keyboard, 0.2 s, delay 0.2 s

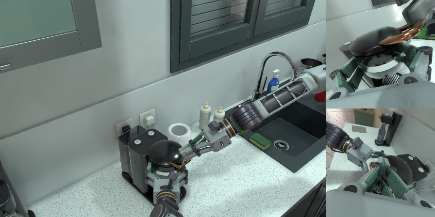R 70 646 639, -85 48 -21, -24 0 97, 0. L 3 735 650, 1 20 98, 100 0 -1, 105. Camera 1804, -1 58 81, 100 1 0

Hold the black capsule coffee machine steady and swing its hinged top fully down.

R> f5 L> x9
